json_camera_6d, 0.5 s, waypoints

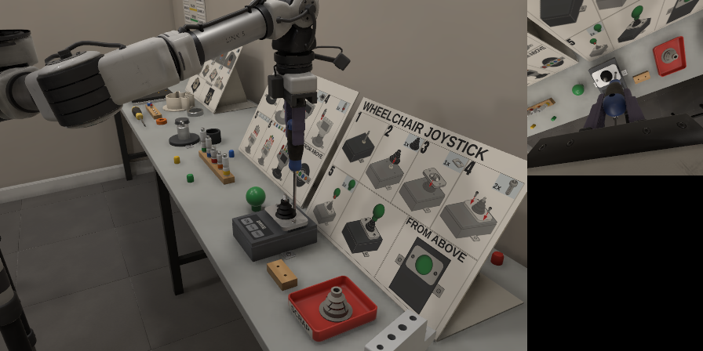R 58 -77 837, 4 90 44, 25 42 -88, 31. Base. Camera 541, -4 -90 -43
{"arm": {"position": [0.058, -0.077, 0.837], "rotation": [0.968, -0.140, 0.206, 0.247, 0.415, -0.876], "gripper": 0.031}, "base": [0.000, 0.000, 0.000]}

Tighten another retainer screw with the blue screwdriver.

{"arm": {"position": [0.058, -0.073, 0.838], "rotation": [0.941, -0.181, 0.286, 0.336, 0.402, -0.852], "gripper": 0.022}, "base": [0.000, 0.000, 0.000]}
